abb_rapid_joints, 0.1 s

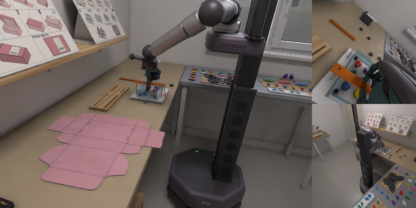R joints -74 92 -54 96 49 49 97, 431 106 866, 0 0 -100, -2 -100 0, 9, tips 18 30 107, 18 62 109, 6 45 63, -10 43 56, -22 41 51. Torso joints 872. Base. Camera 188 1274 1294, 15 -90 -42, -98 -20 7
MoveAbsJ [-73.7,91.6,-54.1,95.8,49.3,48.9,96.9], vmax, fine, tool0;
g_MoveTo 8.7;
Set_thumb [17.7,29.9,106.6];
Set_index [18.4,62.4,108.5];
Set_middle [6.3,44.7,63.2];
Set_ring [-9.9,43.1,55.8];
Set_little [-21.7,41.4,50.8];
Set_torso [871.7];
Set_base [0.0,0.0,0.0];

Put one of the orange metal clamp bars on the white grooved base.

MoveAbsJ [-73.0,93.2,-54.8,92.8,47.8,52.8,99.7], vmax, fine, tool0;
g_MoveTo 0.0;
Set_thumb [17.6,35.4,103.2];
Set_index [19.2,53.6,104.3];
Set_middle [6.3,44.8,63.2];
Set_ring [-10.0,43.3,55.6];
Set_little [-21.0,40.6,51.5];
Set_base [0.0,0.1,0.0];
